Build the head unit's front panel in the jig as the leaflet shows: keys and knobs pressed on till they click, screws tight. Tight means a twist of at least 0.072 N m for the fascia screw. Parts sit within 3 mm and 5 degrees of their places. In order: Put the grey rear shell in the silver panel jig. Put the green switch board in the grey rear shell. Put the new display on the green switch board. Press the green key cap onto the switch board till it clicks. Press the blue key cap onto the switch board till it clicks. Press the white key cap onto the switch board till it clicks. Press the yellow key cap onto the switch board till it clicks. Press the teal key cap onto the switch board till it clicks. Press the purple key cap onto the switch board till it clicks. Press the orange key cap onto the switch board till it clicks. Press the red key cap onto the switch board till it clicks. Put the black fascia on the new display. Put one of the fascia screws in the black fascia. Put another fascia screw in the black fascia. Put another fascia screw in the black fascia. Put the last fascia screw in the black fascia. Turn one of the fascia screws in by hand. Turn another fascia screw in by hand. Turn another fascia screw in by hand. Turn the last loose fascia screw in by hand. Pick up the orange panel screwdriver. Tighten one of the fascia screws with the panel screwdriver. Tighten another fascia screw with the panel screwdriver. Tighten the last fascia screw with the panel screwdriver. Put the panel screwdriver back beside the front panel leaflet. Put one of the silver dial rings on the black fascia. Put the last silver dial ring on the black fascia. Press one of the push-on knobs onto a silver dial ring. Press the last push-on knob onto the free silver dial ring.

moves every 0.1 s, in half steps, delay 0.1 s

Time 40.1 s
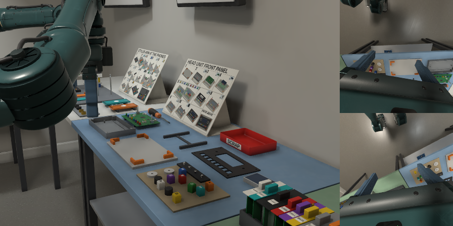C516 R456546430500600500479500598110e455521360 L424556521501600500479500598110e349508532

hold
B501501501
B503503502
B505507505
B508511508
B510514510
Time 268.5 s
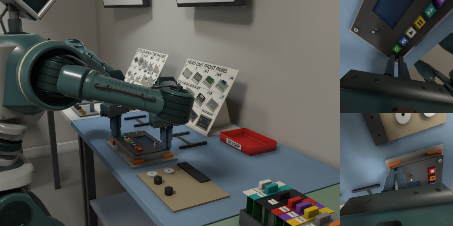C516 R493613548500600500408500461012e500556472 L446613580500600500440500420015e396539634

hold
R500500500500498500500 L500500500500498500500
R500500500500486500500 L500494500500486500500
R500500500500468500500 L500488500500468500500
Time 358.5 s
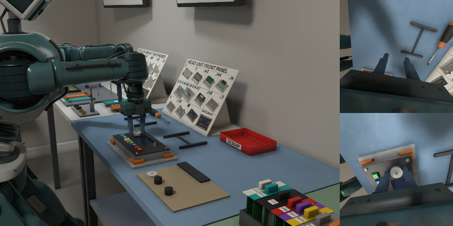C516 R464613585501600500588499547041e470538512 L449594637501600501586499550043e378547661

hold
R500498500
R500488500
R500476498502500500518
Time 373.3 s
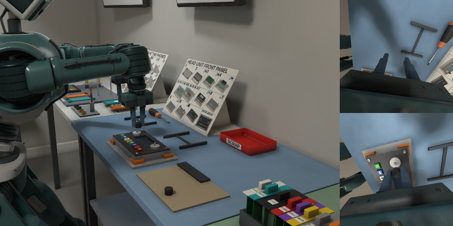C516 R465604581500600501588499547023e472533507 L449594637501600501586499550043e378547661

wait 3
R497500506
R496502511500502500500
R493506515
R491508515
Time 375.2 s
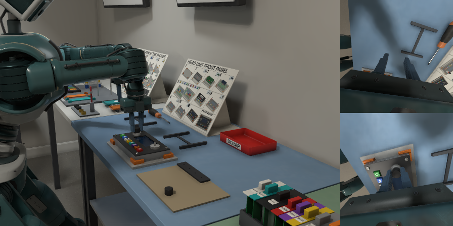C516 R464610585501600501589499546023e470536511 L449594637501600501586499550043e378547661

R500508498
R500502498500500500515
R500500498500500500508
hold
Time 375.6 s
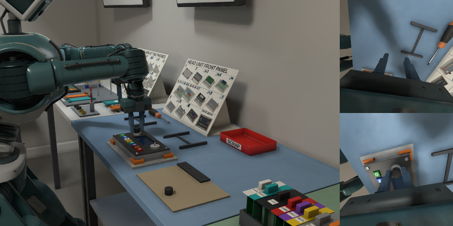C516 R464610585500600501589499546033e470536511 L449594637500600501586499550043e378547661

hold
R500498500
R500488500
R501476496500500500518
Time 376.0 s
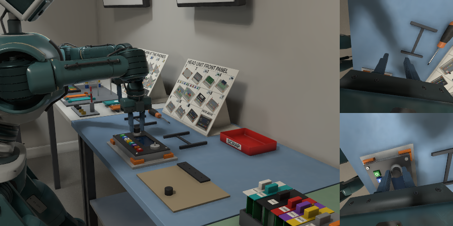C516 R464610585501600501589499546031e470536511 L449594637501600501586499550043e378547661

R508468479
R516466458
R522478431
R528492410
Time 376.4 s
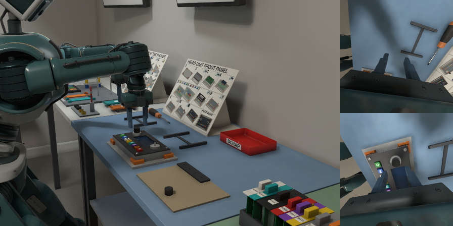C516 R466603578501600501589499546049e472532506 L449594637501600501586499550043e378547661

R531500396
R531500396
R533500396
R533500394
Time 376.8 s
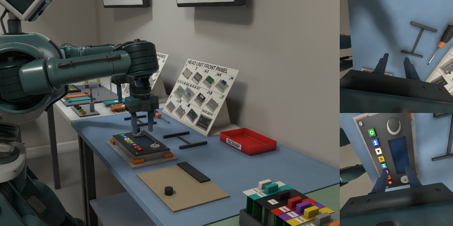C516 R473603557501600502589498546049e478528486 L449594637501600501586499550043e378547661

R531500396
R530500398
R532500398e486492406
R533500396
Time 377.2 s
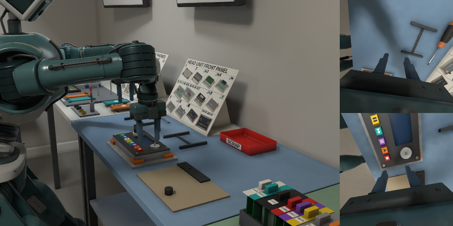C516 R480603534501600501589498546049e478528463 L449594637501600501586499550043e378547661

R530502398
R530502398
R532500398
R532500398
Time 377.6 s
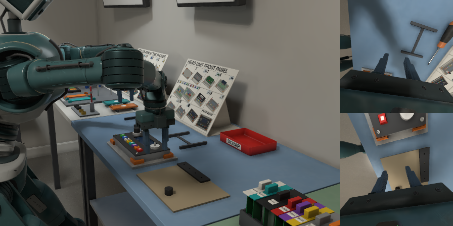C516 R487603512501600501589498546049e472528442 L449594637501600501586499550043e378547661

R532500398e454500427
R530502398
R528506410
R523516425
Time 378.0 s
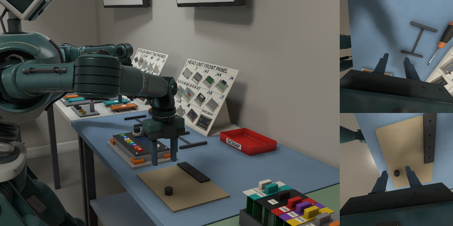C516 R493603490501600501589499546049e462529425 L449594637501600501586499550043e378547661

R514534454
R505548481
R503542494
R502528500
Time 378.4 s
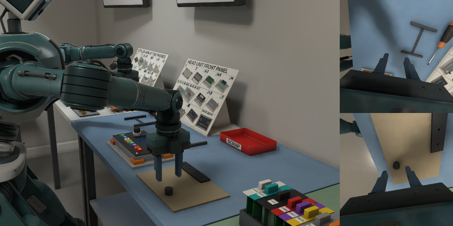C516 R496611481501600501589499546049e457533419 L449594637501600501586499550043e378547661

R500514500
R500506500
R500502500
hold
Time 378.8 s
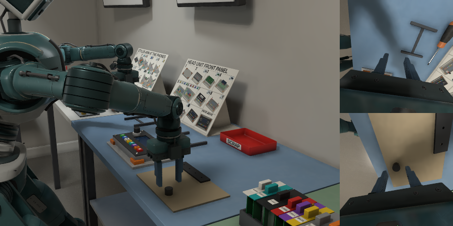C516 R496613481501600501589499546049e458534420 L449594637501600501586499550043e378547661

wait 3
R500506502500498500484
R499512504
R498522502
R498530502
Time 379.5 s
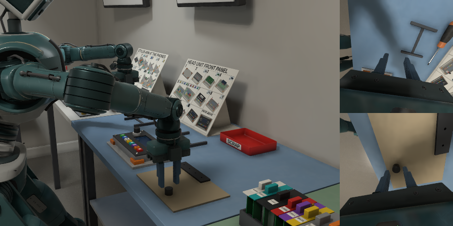C516 R496615482501600501588499547033e459534420 L449594637501600501586499550043e378547661

R500528502
R500520500
R500510500
hold
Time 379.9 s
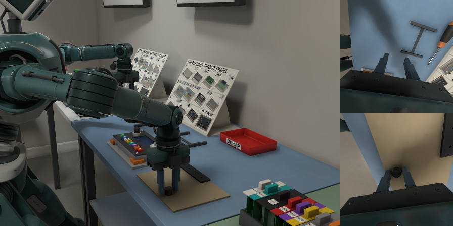C516 R496620482501600501588499547033e460536421 L449594637501600501586499550043e378547661

R500500500
R500500500500500500467
hold
hold
hold
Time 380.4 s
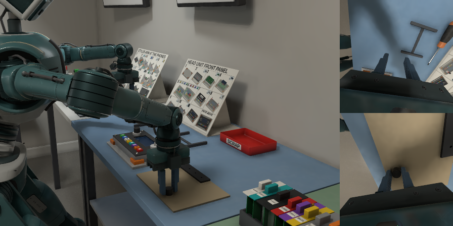C516 R496621482501600501588499547024e460537422 L449594637501600501586499550043e378547661

R500498500
R500486500
R500468500
R500444500e491476492
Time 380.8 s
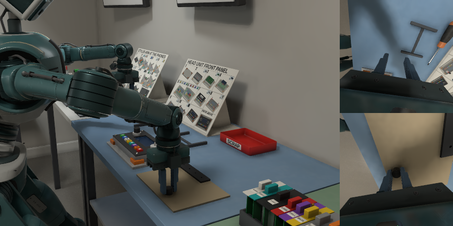C516 R496619482501600501588499547022e459536421 L449594637501600501586499550043e378547661

R499428504
R497432520
R493446539
R490468569
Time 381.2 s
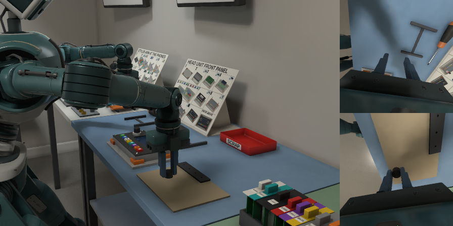C516 R496606484501600501588498547022e458531420 L449594637501600501586499550043e378546661

R485488595
R481500604e553484580
R481500606
R481498606
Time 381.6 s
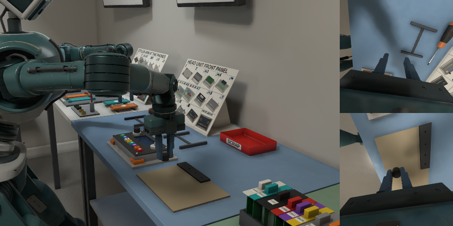C516 R492602502501600500588499547022e467528433 L449594637500600501586499550043e378547661

R481500608
R483502607
R481502604
R482502602e518496595
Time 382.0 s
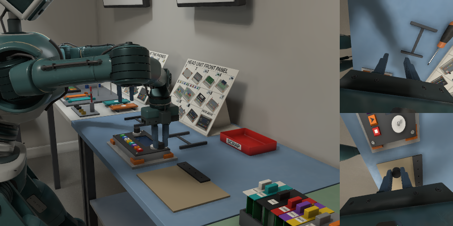C516 R488602525501600500588499547022e476527453 L449594637501600501586499550043e378547661

R486504593500502500500
R491506563
R494510532
R498506512
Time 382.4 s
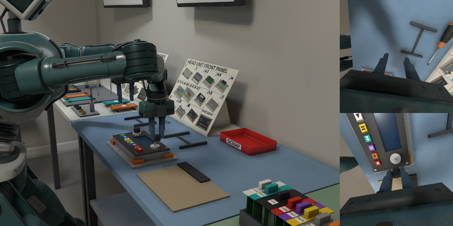C516 R485603544500600500589500546022e479528471 L449594637501600501586499550043e378547661

R499502504
hold
R500502500
hold
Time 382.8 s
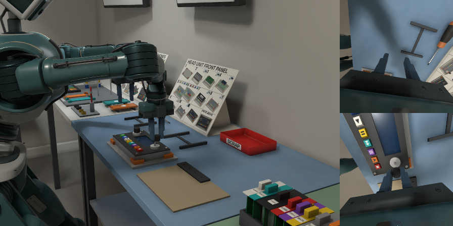C516 R485604546501600500589499546022e479528473 L449594637501600501586499550043e378547661

hold
hold
R497500504
R494502509
R491506515500498500500
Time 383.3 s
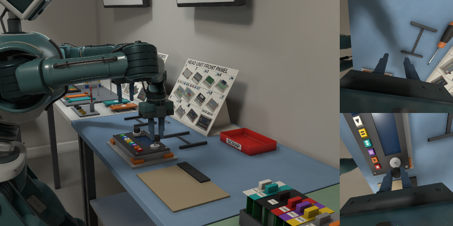C516 R485604546501600500589499546022e479529473 L449594637501600501586499550043e378547661

R491510517
R494512511
R499516506
R500518502
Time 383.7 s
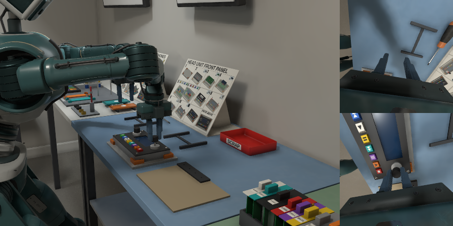C516 R483606549500600500588499547022e479530476 L449594637501600501586499550043e378547661

R500518500
R500518498
R500518498
R500516498
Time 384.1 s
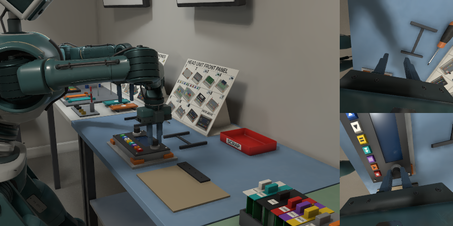C516 R483610549500600501588499547022e479532476 L449594637501600501586499550043e378547661

R500518498500500500500
hold
hold
R500510498
R500502498500500500514
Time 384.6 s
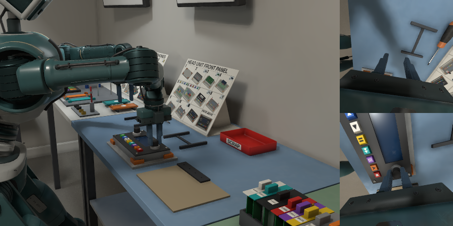C516 R483610549501600501588499547022e479532476 L449594637501600501586499550043e378547661

R500500498500500500509
hold
hold
R500496500
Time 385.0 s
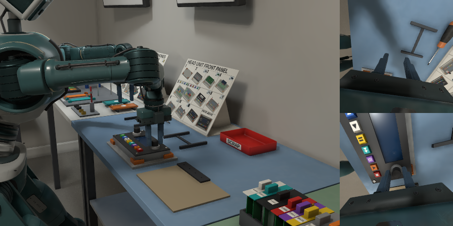C516 R483610549501600501588499547031e479532476 L449594637501600501586499550043e378547661

R500488500
R501474496
R502462480
R505456458
